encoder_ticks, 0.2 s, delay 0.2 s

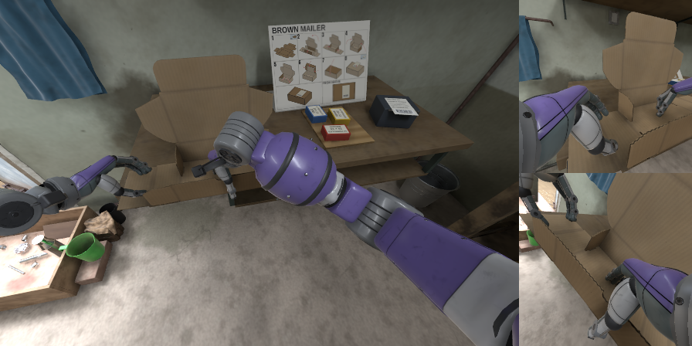R joints 77 17 -52 105 28 -90 38, 528 11 840, -5 -2 -100, 94 34 -6, 93, tips 16 -5 124, 21 103 125, 4 103 125, -13 104 122. L joints 83 72 -73 105 86 -11 27, 554 214 865, 18 -62 -76, -96 6 -28, 49, tips 15 -14 124, 21 -79 125, 4 -79 125, -12 -80 122. Torso joints 367. Base. Camera 180 -16 1245, 66 -13 -74, -19 -98 0
2926,2245,1452,3239,2369,1019,2486,93,16,-5,124,21,103,125,4,103,125,-13,104,122,2990,2871,1217,3246,3031,1925,2356,49,15,-14,124,21,-79,125,4,-79,125,-12,-80,122,367,0,0,2048

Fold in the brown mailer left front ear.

2926,2239,1451,3210,2386,1017,2475,95,15,-4,124,21,103,125,5,108,126,-13,104,122,2755,2951,1415,3400,2428,1884,2783,50,15,-14,124,21,-79,125,4,-79,125,-12,-80,122,366,0,0,2048
